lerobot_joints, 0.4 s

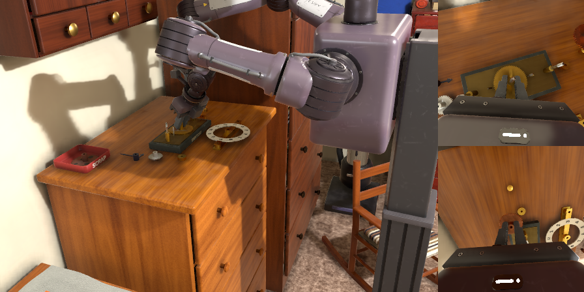R joints 117 12 -136 57 -70 43 -138, 635 -195 103, 0 0 -100, -100 1 0, 13. L joints 107 12 -113 92 -54 -14 152, 589 -37 48, 52 -17 -84, -30 -95 0, 15. Torso joints 763. Base. Camera -125 1020 574, 43 -79 -43, -89 -46 -4
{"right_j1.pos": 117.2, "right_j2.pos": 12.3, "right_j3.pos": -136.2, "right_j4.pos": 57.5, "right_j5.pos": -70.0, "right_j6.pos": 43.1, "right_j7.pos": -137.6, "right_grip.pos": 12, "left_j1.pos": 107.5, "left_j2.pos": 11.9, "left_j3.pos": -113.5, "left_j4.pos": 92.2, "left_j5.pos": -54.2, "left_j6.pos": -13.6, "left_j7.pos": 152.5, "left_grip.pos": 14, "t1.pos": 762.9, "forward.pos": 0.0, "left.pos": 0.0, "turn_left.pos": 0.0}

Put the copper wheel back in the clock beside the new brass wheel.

{"right_j1.pos": 117.2, "right_j2.pos": 12.3, "right_j3.pos": -136.2, "right_j4.pos": 57.4, "right_j5.pos": -70.0, "right_j6.pos": 43.2, "right_j7.pos": -137.6, "right_grip.pos": 0, "left_j1.pos": 107.5, "left_j2.pos": 12.0, "left_j3.pos": -113.5, "left_j4.pos": 92.3, "left_j5.pos": -54.3, "left_j6.pos": -13.5, "left_j7.pos": 152.5, "left_grip.pos": 23, "t1.pos": 762.9, "forward.pos": 0.0, "left.pos": 0.1, "turn_left.pos": 0.0}
